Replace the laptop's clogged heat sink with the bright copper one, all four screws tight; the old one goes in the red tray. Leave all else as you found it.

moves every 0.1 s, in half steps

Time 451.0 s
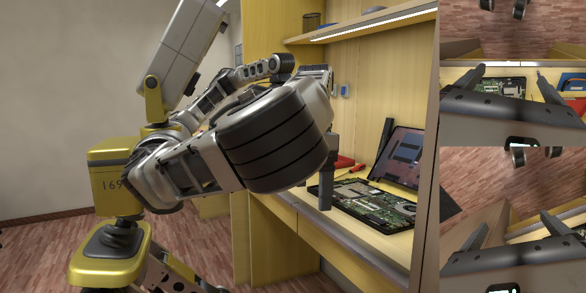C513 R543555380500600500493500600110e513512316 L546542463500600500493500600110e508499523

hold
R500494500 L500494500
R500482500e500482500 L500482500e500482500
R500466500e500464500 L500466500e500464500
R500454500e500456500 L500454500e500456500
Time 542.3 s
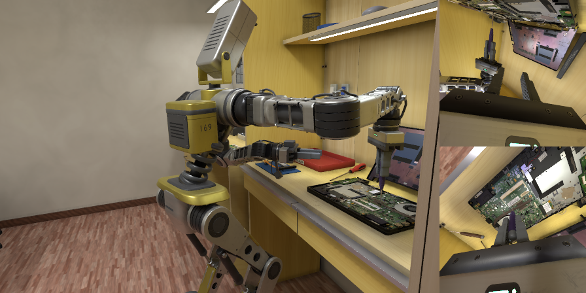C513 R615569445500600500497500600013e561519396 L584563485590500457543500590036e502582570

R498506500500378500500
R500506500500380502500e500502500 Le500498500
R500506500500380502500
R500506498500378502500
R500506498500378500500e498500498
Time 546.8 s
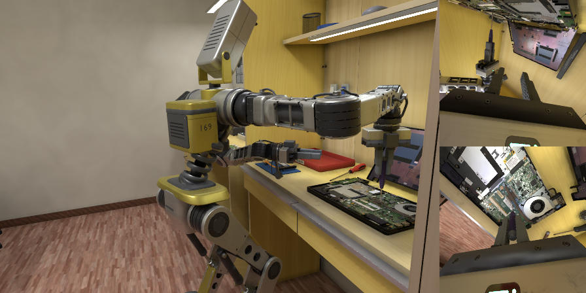C513 R615569445500600500597500476013e561519397 L584563485590500457543500590036e502582570

R502506500500568500500
R500510500500524500500
R500508500
hold
R500506500
hold
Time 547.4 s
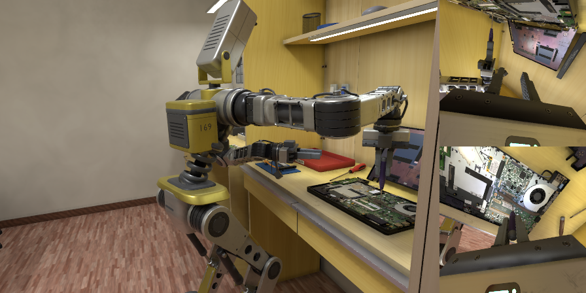C513 R615569445500600500585500448013e562518397 L584563485590500457543500590036e502582570

R500506500500490500500
R500506500500448500500
R500506500500404500500e500504498
R500506500500384500500
R500506500500380500500
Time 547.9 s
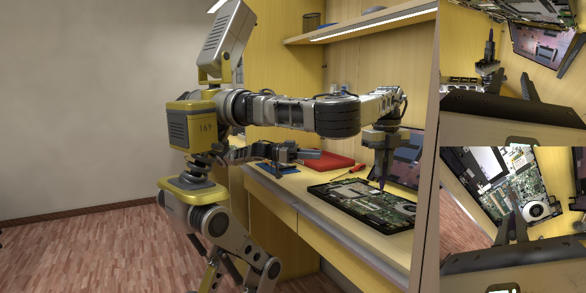C513 R615569445500600500599500515013e562519397 L584563485590500457543500590036e502582570

R500506500500380500500e500502498
R500506500500380500500
R500506500500380500500
R500506500500380500500e500502498
R500506500500380500500
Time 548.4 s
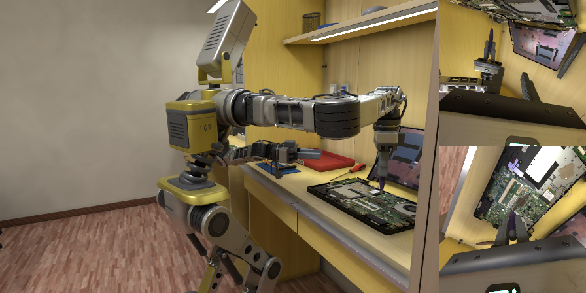C513 R615569445500600500530500596013e561519397 L584563485590500457543500590036e502582570

R500506500500378500500
R500506500500378500500
R500506500500380500500e500506500 Le500498500
R500506500500380500500
R500506500500378500500
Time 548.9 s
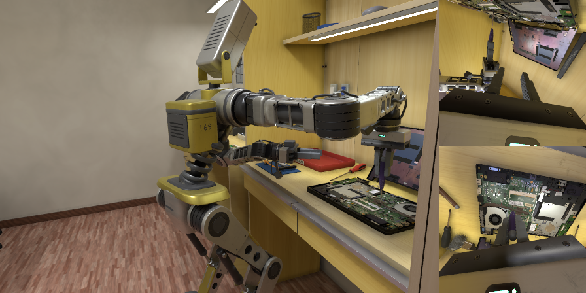C513 R615569445501600500427500568013e561519397 L584563485590500457543500590036e502582570

R500506500500380500500
R500506500500380500500e502502500
R500506500500378500500
R500506500500378500500
R500506500500380500500e500504500 Le500498500
